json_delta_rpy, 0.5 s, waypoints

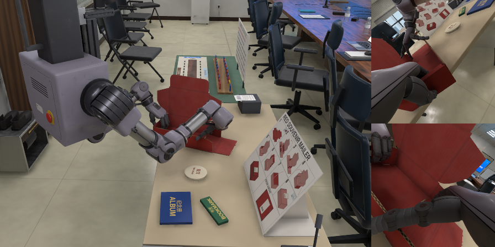R 638 -100 811, 0 16 -99, 74 67 11, 96, tips 95 -26 79, 25 100 125, 5 154 102, -20 144 97, -44 122 85. L 503 158 806, 0 0 -100, -42 91 0, 3, tips 14 -49 121, 22 -67 124, 5 -68 123, -13 -68 121, -32 -68 109. Base. Camera -440 -1055 1664, 60 64 -47, 73 -68 1

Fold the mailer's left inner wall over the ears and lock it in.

{"right": {"position": {"x": -1.3, "y": 0.5, "z": -3.4}, "rotation": {"roll": -0.4, "pitch": 0.2, "yaw": 0.0}, "thumb": {"thumb_x": -0.6, "thumb_y": 0.9, "thumb_z": 2.4}, "index": {"index_x": 0.2, "index_y": -0.2, "index_z": 0.0}, "middle": {"middle_x": 0.0, "middle_y": -2.2, "middle_z": 2.1}, "ring": {"ring_x": -0.1, "ring_y": 0.0, "ring_z": 0.0}, "little": {"little_x": -0.4, "little_y": -0.1, "little_z": 0.0}}, "left": {"position": {"x": -2.9, "y": 2.7, "z": -12.0}, "rotation": {"roll": 0.1, "pitch": 0.1, "yaw": 0.5}, "grip": 0.00, "thumb": {"thumb_x": 5.7, "thumb_y": -30.1, "thumb_z": -19.4}, "index": {"index_x": -1.0, "index_y": 15.7, "index_z": -4.8}, "middle": {"middle_x": 0.0, "middle_y": 5.6, "middle_z": -1.5}, "ring": {"ring_x": 0.0, "ring_y": 4.4, "ring_z": -1.1}, "little": {"little_x": 0.0, "little_y": 2.0, "little_z": -0.1}}, "base": {"forward": 0.2, "left": -0.2, "turn_left": 0.0}}
